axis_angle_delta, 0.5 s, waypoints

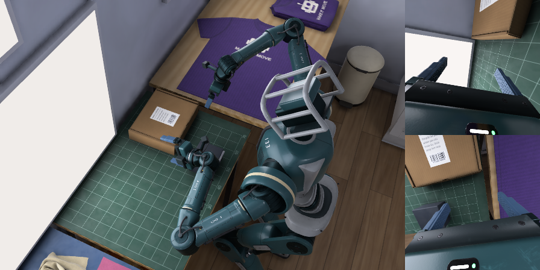R 443 -192 193, 22 1 -98, 7 -100 1, 110. L 477 131 168, 89 -15 -42, -42 7 -91, 110. Base. Camera -16 1007 1579, 23 -56 -79, -89 -45 6

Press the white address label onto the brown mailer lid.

done
